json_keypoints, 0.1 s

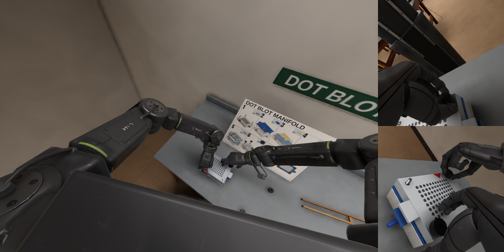R 361 -159 72, 1 4 -100, -3 100 4, 67, tips 13 0 105, 20 79 105, 5 79 105, -9 33 56, -18 33 50. L 330 -11 77, 0 0 -100, 99 -11 0, 14, tips 19 -26 104, 19 -54 105, 3 -51 104, -8 -35 47, -18 -35 43. Base. Camera 120 12 749, 54 12 -83, 22 -98 0
{"right": {"points": [360.1, -164.0, 191.5, 362.6, -202.0, 69.7, 360.2, -115.4, 73.5], "thumb": [13.0, -0.4, 104.9], "index": [19.8, 78.6, 105.3], "middle": [5.4, 79.2, 105.0], "ring": [-8.7, 33.3, 55.7], "little": [-18.3, 33.3, 49.8]}, "left": {"points": [330.8, -10.9, 196.7, 347.4, -13.1, 76.6, 313.5, -9.4, 76.7], "thumb": [18.7, -25.6, 104.3], "index": [19.3, -53.8, 105.2], "middle": [3.4, -50.7, 104.4], "ring": [-8.4, -35.0, 47.1], "little": [-18.2, -34.8, 43.1]}, "base": [0.0, 0.0, 0.000]}

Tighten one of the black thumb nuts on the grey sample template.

{"right": {"points": [361.0, -159.8, 178.6, 362.4, -205.2, 58.8, 360.2, -115.1, 58.5], "thumb": [13.0, 0.6, 104.8], "index": [20.2, 78.5, 105.7], "middle": [4.4, 85.8, 108.6], "ring": [-8.7, 33.3, 55.6], "little": [-18.1, 33.3, 50.0]}, "left": {"points": [331.4, -9.8, 196.3, 341.1, -11.0, 76.2, 320.6, -8.6, 76.3], "thumb": [11.6, -53.6, 91.3], "index": [18.3, -39.7, 100.1], "middle": [4.6, -40.1, 99.2], "ring": [-8.5, -35.2, 46.7], "little": [-17.5, -34.2, 43.0]}}
